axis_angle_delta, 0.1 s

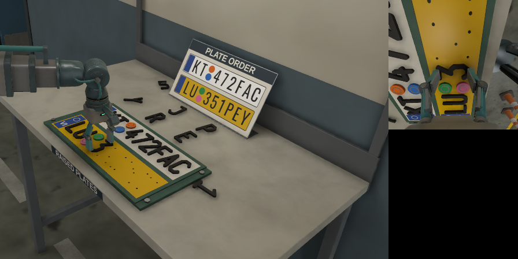R 532 -226 21, 0 0 -100, -100 1 0, 61. Camera -6 -1157 710, 61 60 -51, 73 -68 7

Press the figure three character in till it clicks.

position: 0.0 0.0 -1.5; rotation: 0.88 0.47 0.11 0.1; gripper: 6.0
